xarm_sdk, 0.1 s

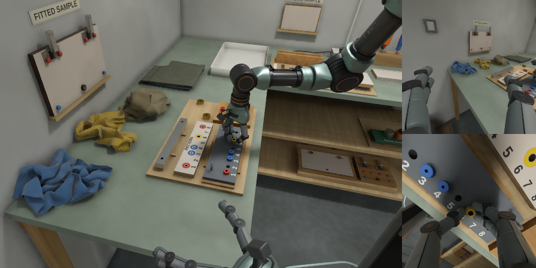R 409 -369 47, 0 0 -100, 49 -87 0, 11, tips 0 -14 145, 12 13 147, -12 15 147. L 593 103 229, 63 -77 -7, -77 -63 -5, 126, tips 0 75 145, 12 -74 147, -12 -74 147. Base. Camera 627 369 635, -10 -79 -60, -99 11 3
right.set_servo_cartesian([408.7, -369.4, 46.6, 180.0, 0.0, 29.6])
right.set_gripper_position(77)
right.move_thumb(0.0, -14.4, 145.2)
right.move_index(11.5, 13.3, 146.6)
right.move_middle(-11.5, 15.0, 146.5)
left.set_servo_cartesian([592.9, 103.2, 229.4, -143.2, -84.9, -87.4])
left.set_gripper_position(850)
left.move_thumb(0.0, 75.2, 145.4)
left.move_index(11.5, -74.1, 146.5)
left.move_middle(-11.5, -74.1, 146.5)
base.move(0.0, 0.0, 0.0)

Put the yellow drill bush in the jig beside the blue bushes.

right.set_servo_cartesian([409.2, -371.1, 57.6, 180.0, 0.1, 29.6])
right.set_gripper_position(120)
right.move_thumb(0.0, -18.3, 145.2)
right.move_index(11.5, 17.3, 146.5)
right.move_middle(-11.5, 19.0, 146.5)
left.set_servo_cartesian([593.2, 103.0, 229.3, -142.8, -84.9, -87.8])
